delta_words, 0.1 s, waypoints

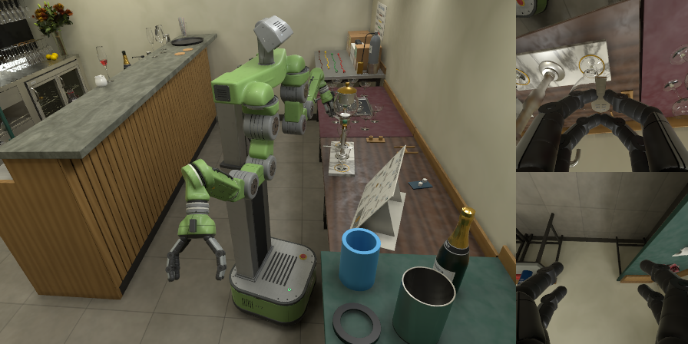R -200 651 571, -2 71 -71, 100 0 -3, 99, tips 19 -58 147, 18 58 147, -18 58 147, -18 -58 147. L 408 812 1899, 42 89 -19, 40 1 92, 5, tips 18 8 146, 18 -12 146, -18 -6 146, -18 4 146. Base. Camera 1022, -4 53 85, 100 7 0

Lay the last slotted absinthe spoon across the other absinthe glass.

R right 0 tipaway 0 open 1t500500500i500500500m500500500r500500500 L right 0 tipaway 0 close 4t500490495i499516493m500515493r500486493 B525448534
